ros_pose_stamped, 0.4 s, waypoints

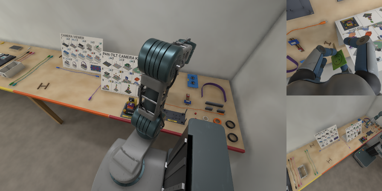R -9 -517 202, 21 -25 -95, 51 -80 32, 0, tips 0 -2 153, 51 0 157, 0 13 158, -50 0 158. Base. Head -74 50. Camera -39 89 749, 17 -61 -77, -96 -27 0
pose: {position: {x: -0.0090, y: -0.5172, z: 0.2017}, orientation: {x: 0.947, y: 0.278, z: 0.068, w: 0.150}}
gripper: {position: 0.0000}
thumb: {thumb_x: 0.0000, thumb_y: -0.0025, thumb_z: 0.1531}
index: {index_x: 0.0509, index_y: 0.0000, index_z: 0.1573}
middle: {middle_x: 0.0000, middle_y: 0.0134, middle_z: 0.1579}
ring: {ring_x: -0.0505, ring_y: 0.0000, ring_z: 0.1575}
base: {forward: 0.0000, left: 0.0000, turn_left: 0.000}
head: {pan: -1.299, tilt: 0.878}

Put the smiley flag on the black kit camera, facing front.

pose: {position: {x: 0.1079, y: -0.4002, z: 0.2037}, orientation: {x: 0.993, y: 0.088, z: -0.001, w: 0.081}}
thumb: {thumb_x: 0.0000, thumb_y: 0.0071, thumb_z: 0.1465}
index: {index_x: 0.0514, index_y: 0.0000, index_z: 0.1572}
middle: {middle_x: 0.0000, middle_y: -0.0006, middle_z: 0.1507}
ring: {ring_x: -0.0508, ring_y: 0.0000, ring_z: 0.1576}
